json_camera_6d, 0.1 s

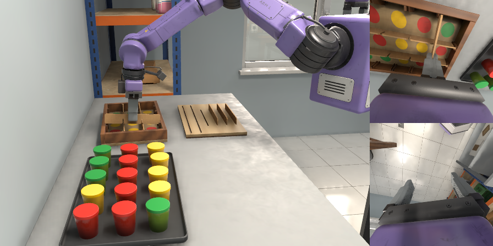R 710 -414 1468, 1 94 35, -84 19 -50, 94. L -164 -20 1093, -7 94 33, 17 33 -93, 2. Base. Camera 425, -1 -94 -35
{"right": {"position": [0.710, -0.414, 1.468], "rotation": [0.535, 0.288, -0.794, -0.845, 0.191, -0.500], "gripper": 0.094}, "left": {"position": [-0.164, -0.020, 1.093], "rotation": [0.982, 0.006, 0.188, 0.175, 0.334, -0.926], "gripper": 0.002}, "base": [0.000, 0.000, 0.000]}

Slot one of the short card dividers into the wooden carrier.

{"right": {"position": [0.710, -0.414, 1.468], "rotation": [0.535, 0.288, -0.794, -0.845, 0.191, -0.500], "gripper": 0.094}, "left": {"position": [-0.161, -0.014, 1.097], "rotation": [0.983, -0.010, 0.182, 0.175, 0.331, -0.927], "gripper": 0.000}, "base": [0.000, 0.000, 0.000]}
